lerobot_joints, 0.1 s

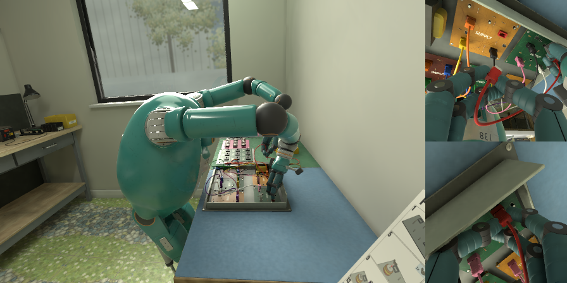R joints 108 41 -99 93 -72 87 10, 409 -118 33, -33 -28 -90, -42 -81 40, 0, tips 0 -1 140, 12 20 148, -12 -3 141. L joints 114 54 -90 101 -54 71 -7, 406 42 142, -34 -26 -91, 39 -92 11, 0, tips 0 7 143, 12 -15 148, -12 3 142. Torso joints 438. Base. Camera 305 -937 501, -13 95 -28, 99 11 -8
{"right_j1.pos": 108.1, "right_j2.pos": 40.7, "right_j3.pos": -98.9, "right_j4.pos": 92.8, "right_j5.pos": -71.9, "right_j6.pos": 87.2, "right_j7.pos": 9.6, "right_grip.pos": 0, "right_thumb_x.pos": 0.0, "right_thumb_y.pos": -1.1, "right_thumb_z.pos": 139.7, "right_index_x.pos": 11.5, "right_index_y.pos": 19.6, "right_index_z.pos": 147.6, "right_middle_x.pos": -11.5, "right_middle_y.pos": -3.4, "right_middle_z.pos": 141.2, "left_j1.pos": 113.6, "left_j2.pos": 53.8, "left_j3.pos": -90.4, "left_j4.pos": 100.7, "left_j5.pos": -53.7, "left_j6.pos": 71.2, "left_j7.pos": -6.6, "left_grip.pos": 0, "left_thumb_x.pos": 0.0, "left_thumb_y.pos": 6.8, "left_thumb_z.pos": 143.4, "left_index_x.pos": 11.5, "left_index_y.pos": -14.9, "left_index_z.pos": 148.0, "left_middle_x.pos": -11.5, "left_middle_y.pos": 3.3, "left_middle_z.pos": 141.6, "t1.pos": 437.8, "forward.pos": 0.0, "left.pos": 0.0, "turn_left.pos": 0.0}

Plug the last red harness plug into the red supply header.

{"right_j1.pos": 108.0, "right_j2.pos": 41.4, "right_j3.pos": -98.8, "right_j4.pos": 93.4, "right_j5.pos": -71.7, "right_j6.pos": 87.1, "right_j7.pos": 9.6, "right_grip.pos": 0, "right_thumb_x.pos": 0.0, "right_thumb_y.pos": 17.9, "right_thumb_z.pos": 127.7, "right_index_x.pos": 11.5, "right_index_y.pos": -11.4, "right_index_z.pos": 133.6, "right_middle_x.pos": -11.5, "right_middle_y.pos": -16.2, "right_middle_z.pos": 133.2, "left_j1.pos": 113.7, "left_j2.pos": 53.8, "left_j3.pos": -90.4, "left_j4.pos": 100.8, "left_j5.pos": -53.7, "left_j6.pos": 71.3, "left_j7.pos": -6.5, "left_grip.pos": 0, "left_thumb_x.pos": 0.0, "left_thumb_y.pos": -20.3, "left_thumb_z.pos": 125.3, "left_index_x.pos": 11.5, "left_index_y.pos": 16.1, "left_index_z.pos": 132.3, "left_middle_x.pos": -11.5, "left_middle_y.pos": 16.2, "left_middle_z.pos": 133.5, "t1.pos": 437.6, "forward.pos": 0.2, "left.pos": 0.0, "turn_left.pos": 0.0}
